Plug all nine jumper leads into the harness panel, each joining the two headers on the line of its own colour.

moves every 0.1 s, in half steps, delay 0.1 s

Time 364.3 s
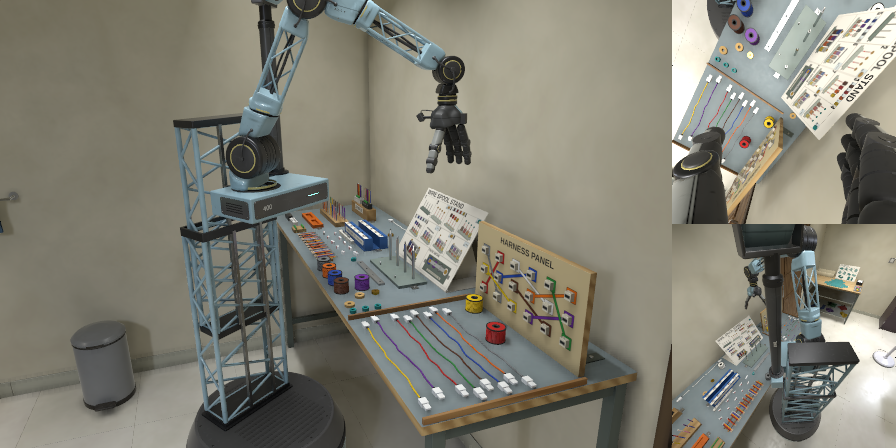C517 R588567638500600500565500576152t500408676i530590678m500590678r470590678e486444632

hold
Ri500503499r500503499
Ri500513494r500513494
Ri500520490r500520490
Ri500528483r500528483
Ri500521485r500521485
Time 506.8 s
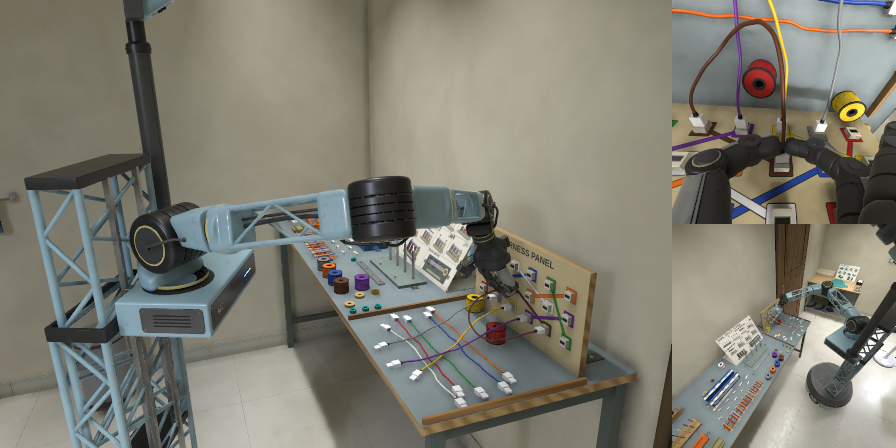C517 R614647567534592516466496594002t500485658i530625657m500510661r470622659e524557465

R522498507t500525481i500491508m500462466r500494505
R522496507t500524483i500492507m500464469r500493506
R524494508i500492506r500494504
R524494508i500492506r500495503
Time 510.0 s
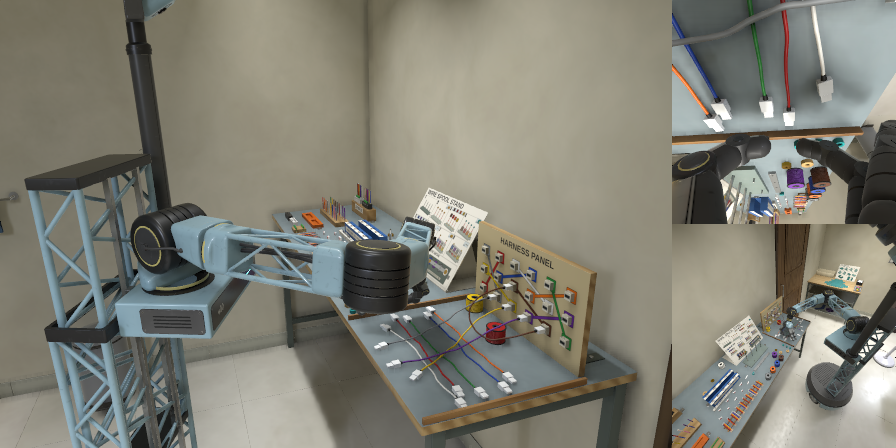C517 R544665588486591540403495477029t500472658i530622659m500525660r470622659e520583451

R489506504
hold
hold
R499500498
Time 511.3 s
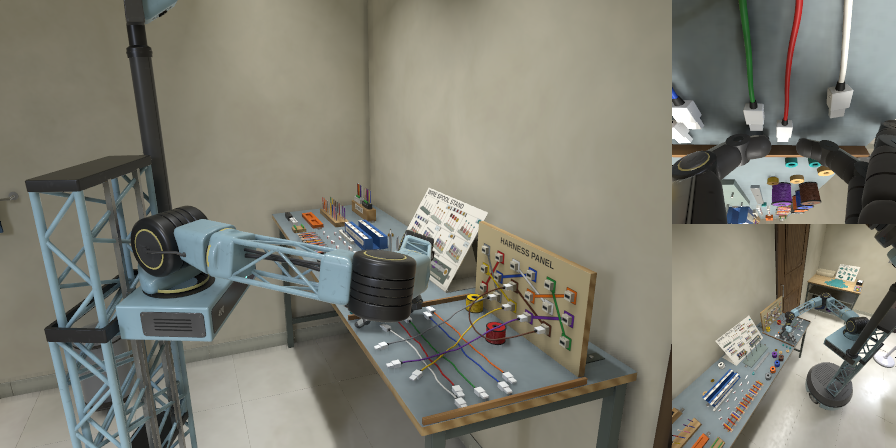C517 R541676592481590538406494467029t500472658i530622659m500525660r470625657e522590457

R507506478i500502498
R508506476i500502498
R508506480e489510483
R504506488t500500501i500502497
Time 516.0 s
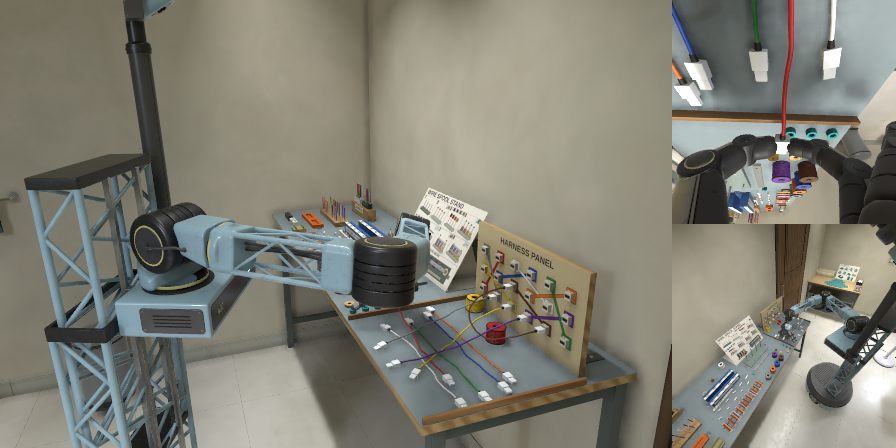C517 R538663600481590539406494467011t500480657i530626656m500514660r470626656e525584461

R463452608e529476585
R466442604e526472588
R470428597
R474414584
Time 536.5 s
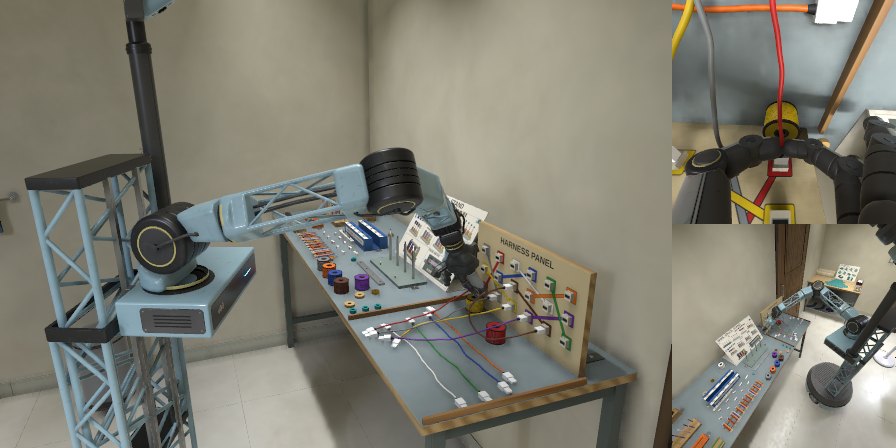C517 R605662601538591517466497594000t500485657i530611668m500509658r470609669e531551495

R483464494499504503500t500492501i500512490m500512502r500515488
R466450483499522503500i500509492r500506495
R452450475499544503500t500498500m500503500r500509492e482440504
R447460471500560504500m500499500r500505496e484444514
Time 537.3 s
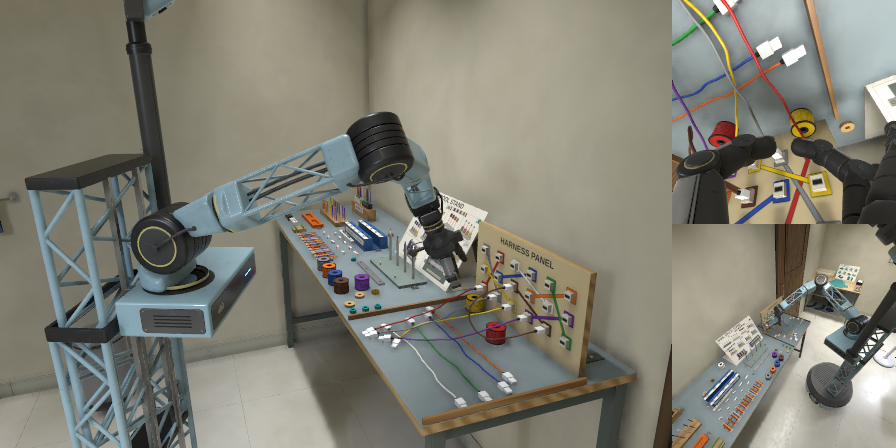C517 R589649591538592494526496596016t500479658i530625657m500519660r470624657e525535498

R446478463500590506500e492476531
R446478463502592506500e493478526
R448476464502594506500e492480518
R450474463502594506500e493484509
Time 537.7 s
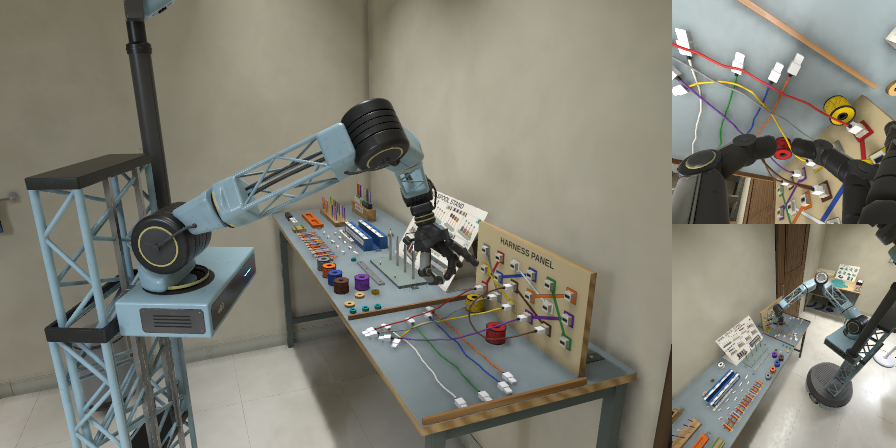C517 R577645583525594475579495561016t500479658i530625657m500519660r470625657e523528503

R450476463503594503500e493484498
R449478461503594503500e489480487
R447478460503594503500e485478478
R444484459503594501500e484478470
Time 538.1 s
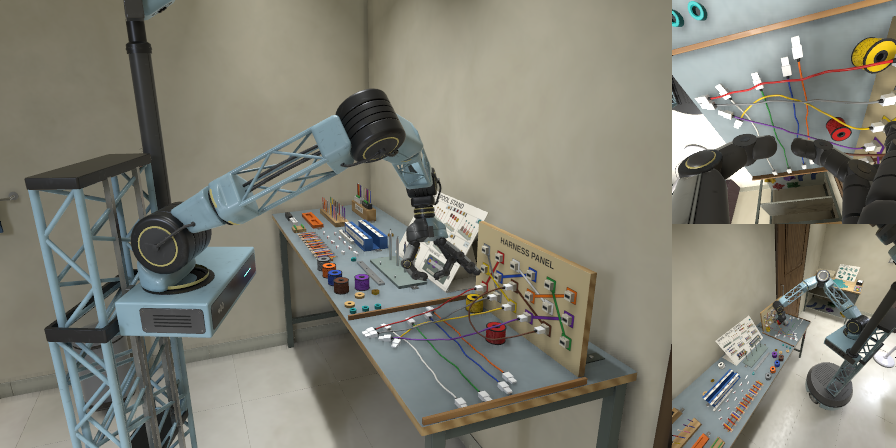C517 R566639575503595468600496497016t500479658i530625657m500519660r470625657e521524503

R442496460504594500500e482476462
R440514460504594500500e482478458
R442538460504592500500e486488456
R443558461502590499500e490496457
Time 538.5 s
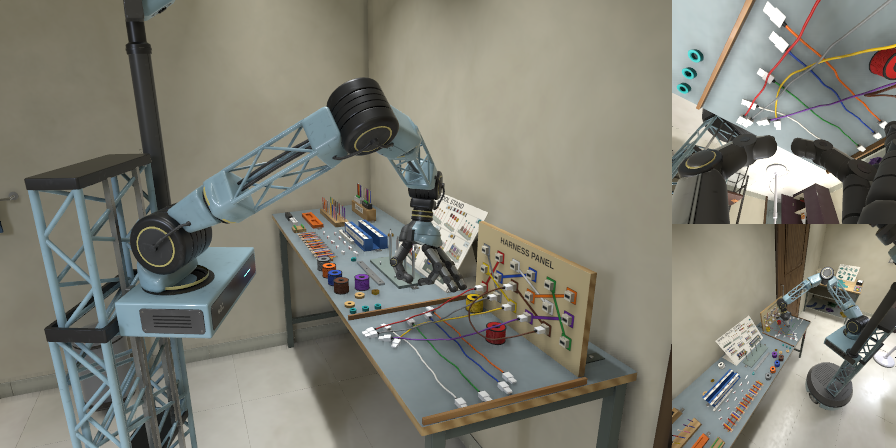C517 R553640567485596476576496435016t500479658i530625657m500519660r470625657e517519495

R443572461502588499500e493502458
R446576464501584497500e494502460
R452572469501574497500e494502466
R459562475501562497500e493500475
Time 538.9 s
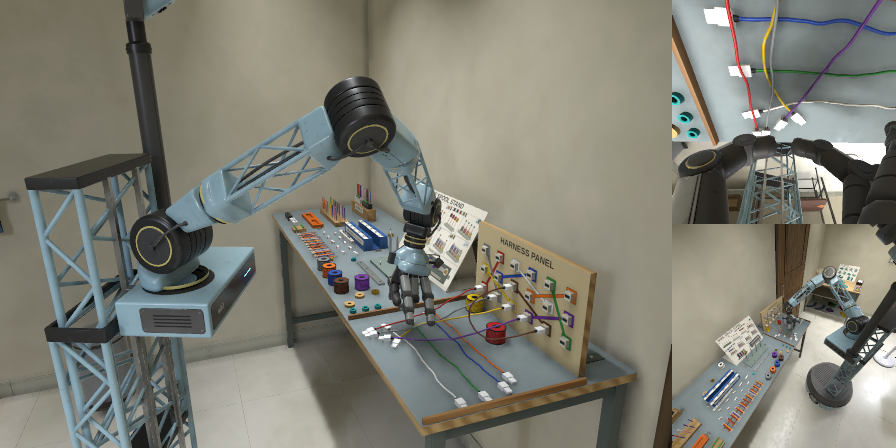C517 R540657559476597491517495402016t500479658i530625657m500519660r470625657e515518485

R470544481501546497500e494498483
R481526488502528499500
R492510495502512499500
R499504498
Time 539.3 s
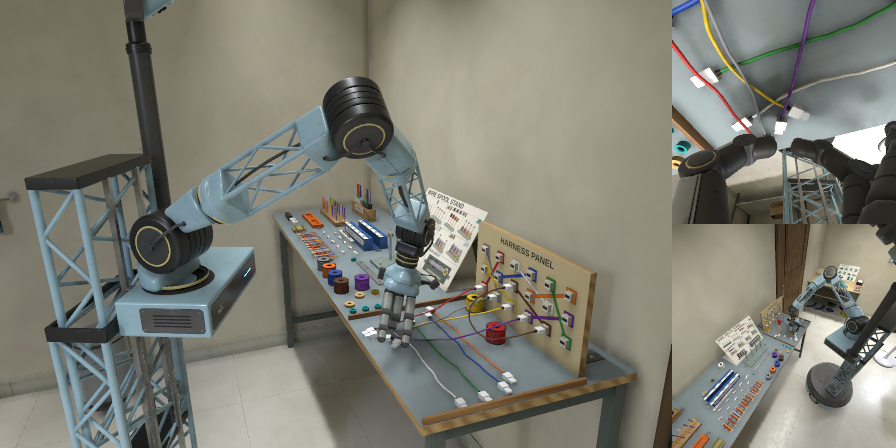C517 R536664556475597498493496400016t500479658i530625657m500519660r470625657e514518483

hold
hold
R498510501500508500500
R494524502500516500500
R491540503500520500500e510506522
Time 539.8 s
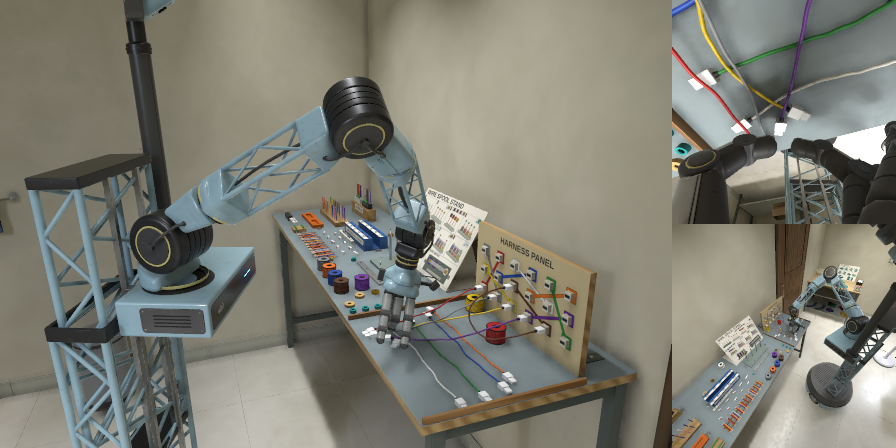C517 R535665556475597499489496401016t500479658i530625657m500519660r470625657e515519483

R489548504500522500500e509502537
R491542503500514500500e509502537
R494530500500506500500e507502530
R497514499e504500516
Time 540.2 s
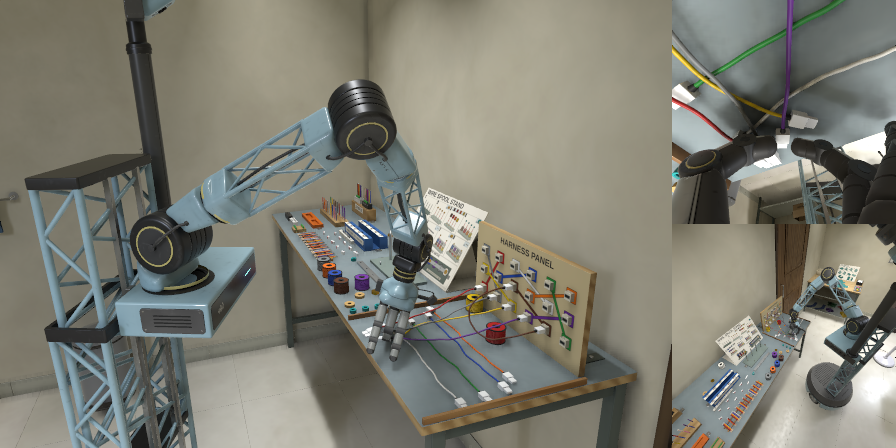C517 R534674557475597502478496403016t500479658i530625657m500519660r470625657e516519489

hold
hold
R500502500
hold
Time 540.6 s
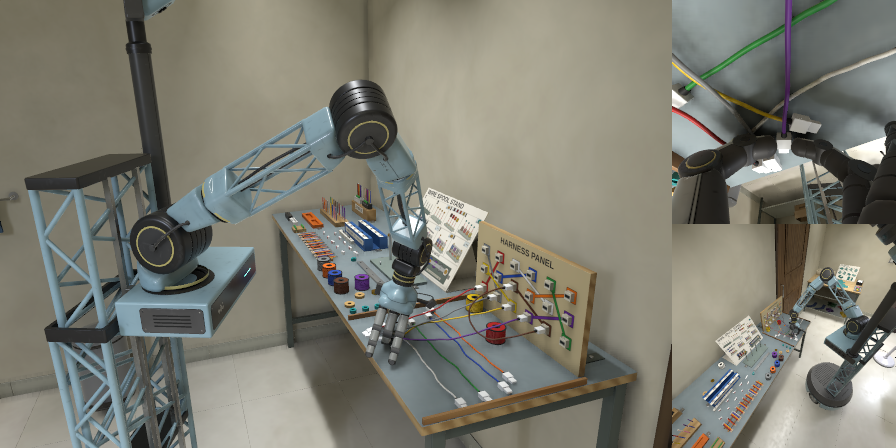C517 R534675557475597502477496403016t500480658i530625657m500519660r470625657e517519491

Rt500499500
hold
hold
Rt500503500m500497500
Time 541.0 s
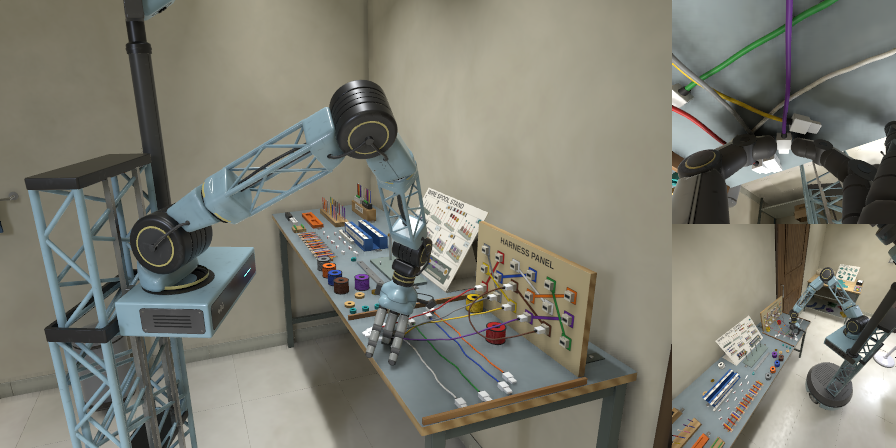C517 R534676557475597502477496403016t500479658i530625657m500519660r470625657e517519491

R500502500t500505500m500495500e499494515
Rt500499500m500499500
Rt500509495i500498503m500484491r500497503
Rt500519488i500495504m500470479r500493506
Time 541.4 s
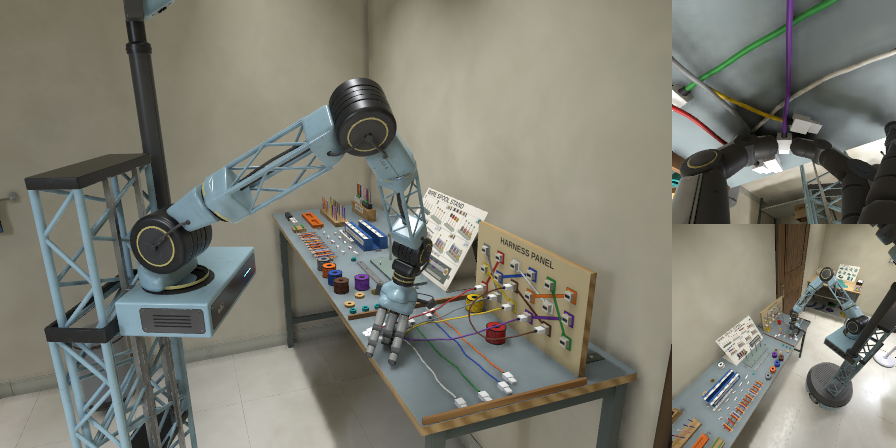C517 R534676557475597502477496403014t500481658i530625657m500518660r470625657e516518492

R500500500t500525483i500493506m500462470r500493506
R500484500t500525483i500492506r500492506e490482512
R500468494500498500500t500525483i500492506r500492506
R503464473500488500500t500526482i500492506r500492506
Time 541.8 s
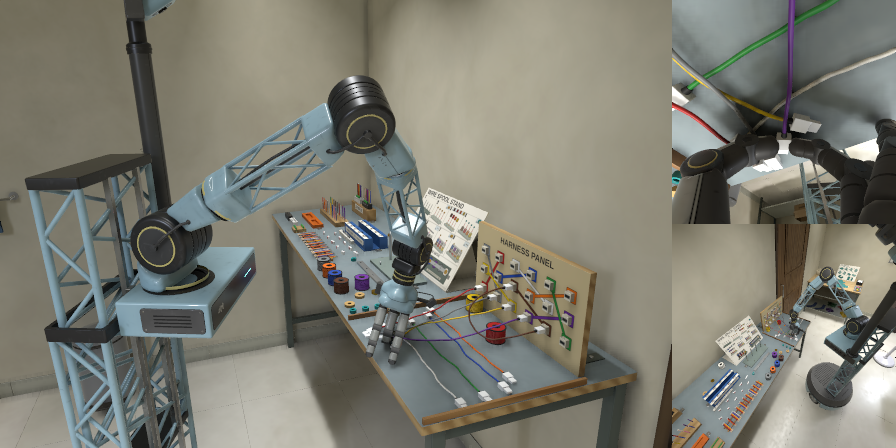C517 R534673557475597502477496403011t500482658i530615664m500516660r470615665e514515493

R507472449500478500500i500492505m500462469r500492505
R512484429500470500500i500492505r500492505e486492456
R513494420498466501500i500492505r500492505e488498451
R515498413498466501500i500492505r500492505e488502449
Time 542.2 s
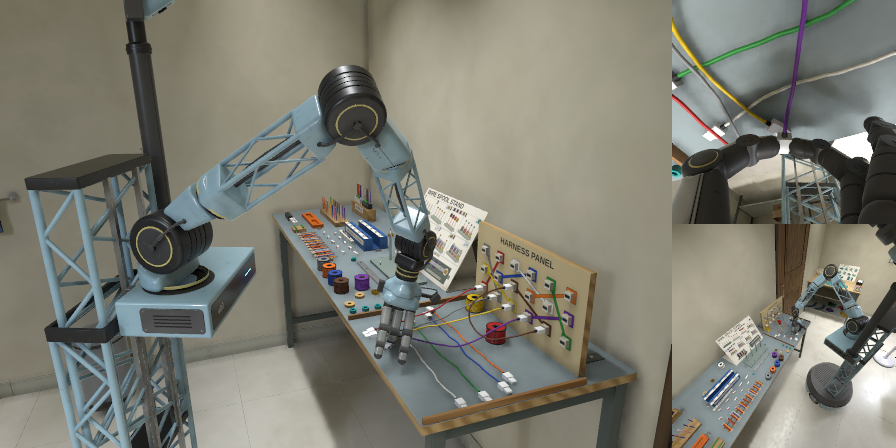C517 R536669543476597497497496400010t500483658i530606670m500516660r470605671e511512485

R517500413500468500500i500492504e486500450
R517500413500470500500i500492504e484500452
R521500413500470500500e485502454
R524502414497470499500e486504456
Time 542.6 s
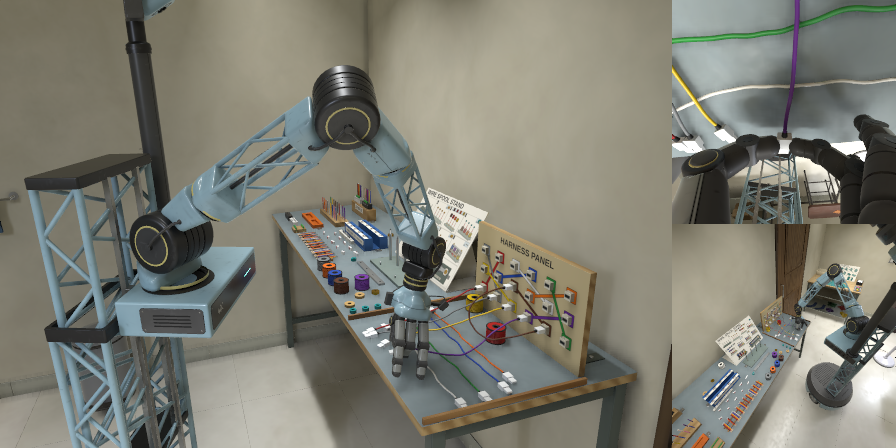C517 R539669525477597492520497402010t500483658i530597675m500516660r470599675e508513474

R524502416497472499500
R522510428500476500500
R519520442500482500500
R511528466500490500500
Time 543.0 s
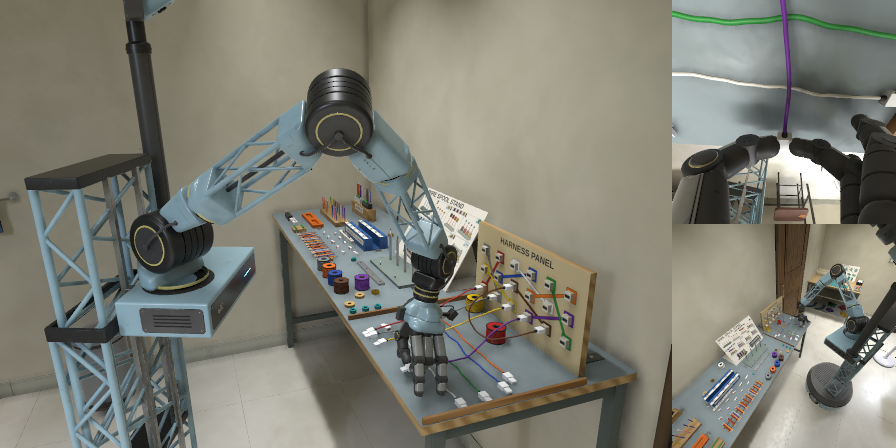C517 R544670511478597488536497407010t500483658i530596676m500516660r470599675e506514467

R504528488497496499500
R500520500e510514503
Re506514493
hold
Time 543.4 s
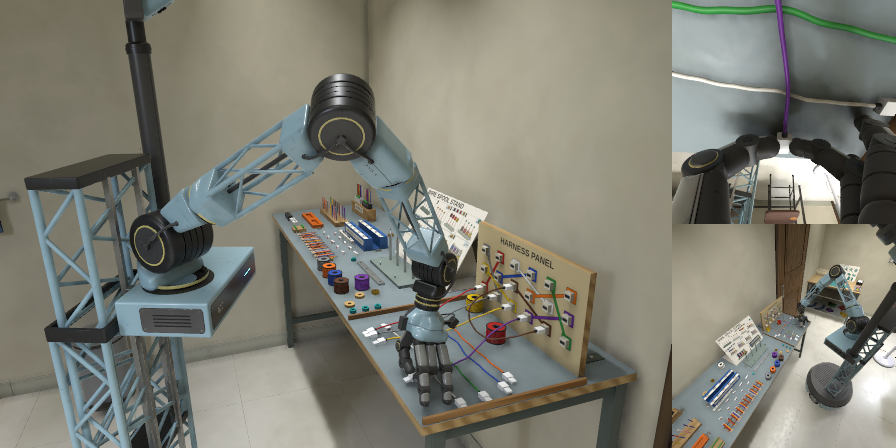C517 R545674508481597484539493408010t500483658i530599674m500516660r470599675e507516468

hold
R500506500506500504500t500520487m500469478
R500504500t500507496i500499501m500488494
Rt500499500i500499500m500499500
